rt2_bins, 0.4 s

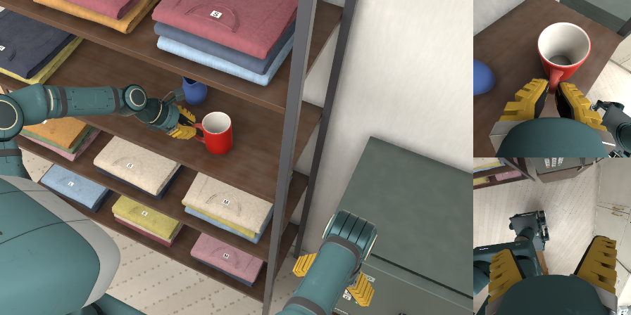R 330 -340 253, 0 0 -100, 0 -100 0, 87. L 655 168 75, 43 -58 -69, -84 -53 -9, 9. Camera -95 -355 1208, 52 26 -82, 45 -89 0

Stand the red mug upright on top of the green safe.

0 128 128 128 128 128 128 1 128 128 128 128 128 128 155
